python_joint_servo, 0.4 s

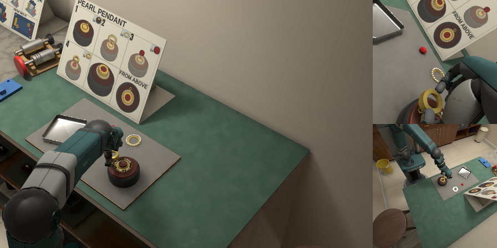R joints -28 3 113 27 0, 499 249 82, 0 0 -100, 88 47 0, 19, tips 17 22 107, 17 68 108, 6 44 65. Torso joints 474. Camera -124 -513 1164, 56 44 -70, 63 -78 1
arm.servo_j([-0.485, 0.059, 1.973, 0.466, -0.001])
arm.gripper.move(0.019)
arm.move_thumb(0.017, 0.022, 0.107)
arm.move_index(0.017, 0.068, 0.108)
arm.move_middle(0.006, 0.044, 0.065)
torso.move(0.474)

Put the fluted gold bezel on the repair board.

arm.servo_j([-0.578, 0.173, 1.995, 0.323, -0.003])
arm.gripper.move(0.004)
arm.move_thumb(0.017, 0.028, 0.105)
arm.move_index(0.018, 0.061, 0.105)
arm.move_middle(0.006, 0.045, 0.063)
